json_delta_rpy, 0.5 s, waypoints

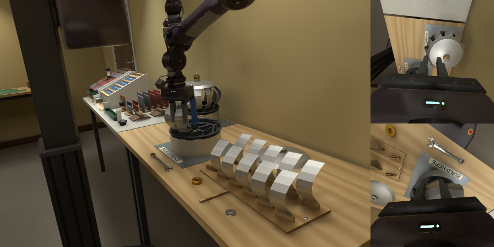R 291 -37 915, 1 0 -100, -54 84 -1, 34. L 496 359 1132, 0 0 -100, 100 0 0, 22. Base. Camera -114 -897 1183, 42 86 -29, 88 -46 -8

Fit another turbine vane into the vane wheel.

{"right": {"position": {"x": -3.3, "y": 4.1, "z": -0.1}, "rotation": {"roll": -0.1, "pitch": 0.1, "yaw": -3.0}, "grip": 0.44}, "left": {"position": {"x": -0.2, "y": -0.4, "z": 0.2}, "rotation": {"roll": 0.1, "pitch": 0.0, "yaw": 0.0}}, "base": {"forward": 0.1, "left": 0.0, "turn_left": 0.0}}
